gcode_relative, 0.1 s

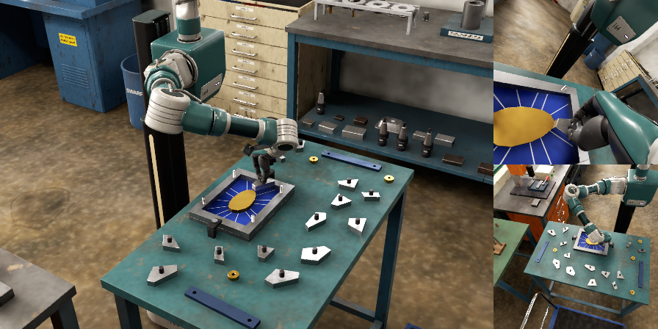R 399 -184 62, -1 2 -100, -82 57 2, 2, tips 15 35 124, 16 58 125, 7 45 63, -10 43 56, -22 41 51. Base. Camera 1051 -1426 993, -42 74 -53, 88 48 -3

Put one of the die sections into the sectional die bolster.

G91 G1 X0.0 Y0.9 Z-1.5 A0.0 B0.0 C0.0 S0.0
